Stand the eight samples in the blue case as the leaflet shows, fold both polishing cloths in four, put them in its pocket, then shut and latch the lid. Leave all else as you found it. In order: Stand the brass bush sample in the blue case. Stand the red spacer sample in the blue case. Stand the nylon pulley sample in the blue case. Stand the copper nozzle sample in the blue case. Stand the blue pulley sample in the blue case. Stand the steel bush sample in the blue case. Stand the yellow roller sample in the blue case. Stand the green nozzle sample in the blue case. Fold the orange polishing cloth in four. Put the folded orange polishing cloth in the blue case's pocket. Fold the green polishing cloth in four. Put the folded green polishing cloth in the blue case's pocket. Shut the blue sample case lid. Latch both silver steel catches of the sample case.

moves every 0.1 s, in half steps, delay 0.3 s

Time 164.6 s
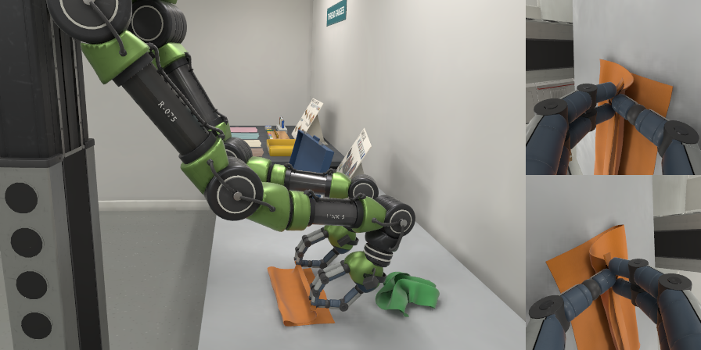C514 R529625474417555492445417503003t500489644i512509645m488509646e485558456 L525625524416554492554584505003t500511645i512491646m488491646e478564544

hold
hold
hold
hold
R496498500 L496498498
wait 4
R498498498500500498500t500497500i500503500m500503500 L498498500502500496500t500503500i500497500m500497500
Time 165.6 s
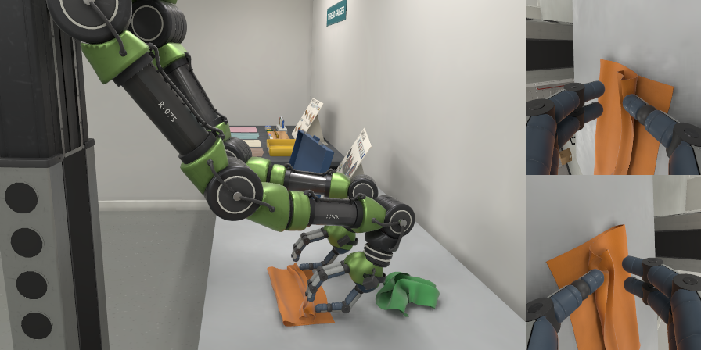C514 R529625474417555492445417503018t500482646i512517647m488517647e485559456 L525625524417554492554584505017t500518646i512483647m488483647e478564544

R498498498500500494500 L498498500502500492500
R496500498502500486500t500497500i500503500 L498500502502500486500i500497500m500497500
R496500500502498480500 L498500502502500480500
R494502500504498472500 L498500502502500474500
R494502498504498468500 L498500500504500468500
R494502498504498466500 L498500502504500464500
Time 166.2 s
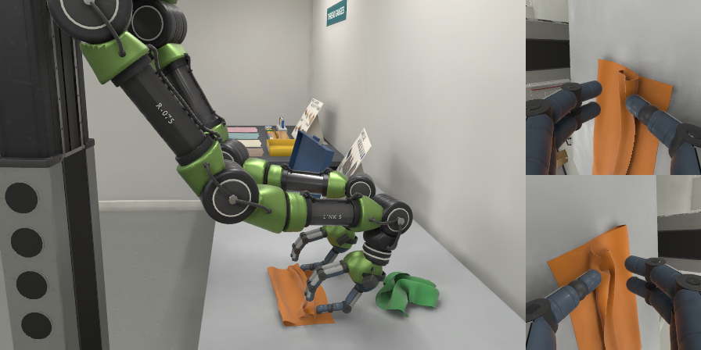C514 R529625474420560493440420502024t500479646i512520647m488520647e481561456 L525625524420560492559580506023t500521646i512480647m488480647e475566544

R494500498506498464500 L498500502504500464500
R494502498506498464500 L498500500504500464500
R494502498506498464500 L496502500504500464500
R494502498504498464500 L496502500504500462500
R492504498504498464500 L494504502504500462500
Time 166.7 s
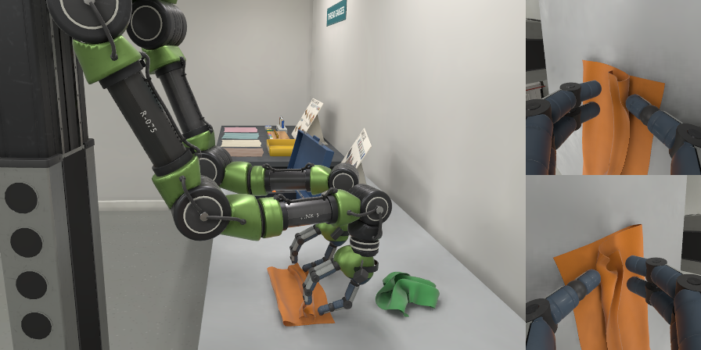C514 R529626473437577494423437499024t500479646i512520647m488520647e468568452 L525626525436577494577564507024t500521646i512480647m488480647e463571546

R490504498504500464500 L492504500504500462500
R488506498504500466500 L490506500504500464500
R482504498504500472500 L482504500504500472500
R474504498502500480500 L472502498502500482500
R466500498 L466502498502500490500
